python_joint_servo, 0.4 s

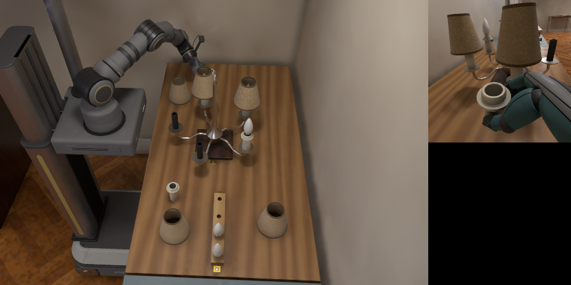R joints -47 68 25 68 107 -94 26, 428 327 131, 75 -7 -65, -10 -100 0, 24, tips 13 19 105, 18 54 105, 3 55 106. Torso joints 590. Base. Camera 481 -927 1165, -2 65 -76, 100 4 1
arm.servo_j([-0.828, 1.188, 0.444, 1.187, 1.874, -1.649, 0.449])
arm.gripper.move(0.024)
arm.move_thumb(0.013, 0.019, 0.105)
arm.move_index(0.018, 0.054, 0.105)
arm.move_middle(0.003, 0.055, 0.106)
torso.move(0.590)
base.move(0.000, 0.000, 0.000)

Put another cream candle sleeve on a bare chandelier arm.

arm.servo_j([-0.802, 0.863, 0.533, 1.602, 2.108, -1.746, 0.669])
arm.gripper.move(0.009)
arm.move_thumb(0.014, 0.036, 0.100)
arm.move_index(0.017, 0.045, 0.102)
arm.move_middle(0.004, 0.048, 0.103)
